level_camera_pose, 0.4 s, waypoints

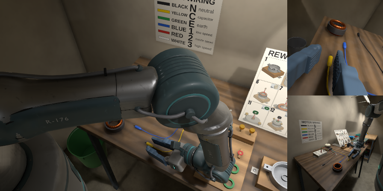R -13 694 420, -75 34 56, 58 -6 81, 28. Camera 1557, -6 72 69, 100 8 0
R497674355425534556558494581028

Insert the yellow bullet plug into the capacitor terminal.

R496674356425534556558494581028
